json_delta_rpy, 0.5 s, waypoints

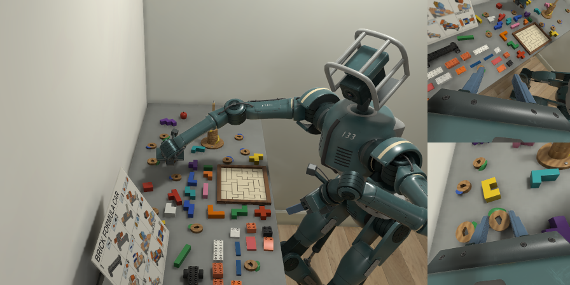R 546 -509 16, -27 -69 -67, -93 36 0, 44. L 419 235 258, 24 -66 -71, -94 -34 0, 62. Base. Camera 1148 1181 1135, -37 -78 -50, -91 41 3

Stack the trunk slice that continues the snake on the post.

{"right": {"position": {"x": -3.8, "y": -21.2, "z": 57.5}, "rotation": {"roll": 0.0, "pitch": 0.0, "yaw": 11.5}, "grip": 0.31}, "base": {"forward": 0.0, "left": -0.2, "turn_left": 0.0}}
